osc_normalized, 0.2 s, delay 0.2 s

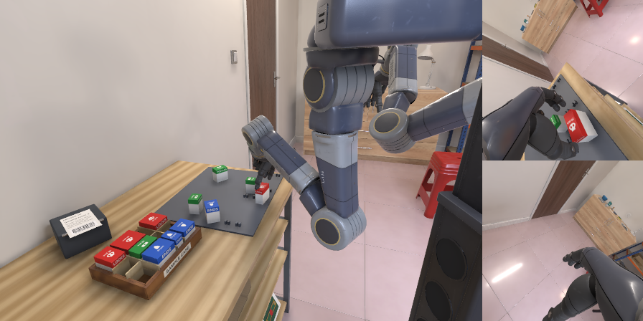R 532 -64 1058, 0 0 -100, 100 0 0, 96, tips 15 -12 123, 21 106 124, 4 106 125, -13 107 122, -28 104 102. L 363 342 863, 12 23 -96, -89 45 0, 68, tips 15 -6 125, 24 -89 126, 6 -88 125, -10 -40 66, -21 -39 60. Base. Camera -450 377 1259, 93 4 -37, 2 -100 -5

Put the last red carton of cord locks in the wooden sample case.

[0.000, 0.000, 0.000, 0.000, 0.000, 0.000, -1.00, 0.000, 0.000, 0.000, 0.000, 0.000, 0.000, 0.000, 0.000, 0.000, 0.000, 0.000, 0.000, 0.000, 0.000, 0.000, 0.001, 0.007, -0.079, 0.000, 0.000, 0.000, -0.33, 0.000, -0.018, 0.000, 0.000, 0.013, 0.001, 0.000, 0.025, 0.000, 0.000, 0.000, 0.000, 0.000, 0.000, 0.000, 0.000, 0.000, 0.000]
